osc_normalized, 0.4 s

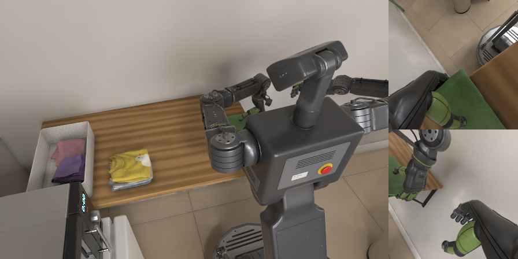R 418 -314 1001, 24 10 -97, 89 36 26, 53, tips 15 13 125, 21 81 125, 4 80 125, -12 81 122, -28 83 110. L 442 -70 909, 6 65 -76, 7 76 65, 74, tips 15 -2 125, 21 -91 125, 4 -91 125, -13 -92 122, -28 -93 108. Base. Camera -444 442 1863, 68 -19 -71, -29 -95 -3

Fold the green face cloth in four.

[0.000, 0.000, 0.000, 0.000, 0.000, 0.000, -0.10, 0.000, 0.000, 0.000, 0.000, 0.000, 0.000, 0.000, 0.000, 0.000, 0.000, 0.000, 0.000, 0.000, 0.000, 0.000, 0.000, 0.016, 0.188, 0.000, 0.000, 0.000, -0.54, 0.000, 0.000, 0.000, 0.000, 0.000, 0.000, 0.000, 0.000, 0.000, 0.000, 0.000, 0.000, 0.000, 0.000, 0.000, 0.000, 0.000, 0.000]
